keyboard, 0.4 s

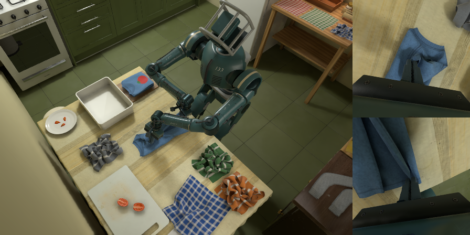R 44 1392 1010, -14 97 22, -54 -26 80, 3. L -144 1375 793, -23 95 -19, -76 -5 64, 3. Base. Camera 2180, 1 82 58, 100 -1 0

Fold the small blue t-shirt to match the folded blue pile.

R> a2 r9 w3 L> r33 w13 e6
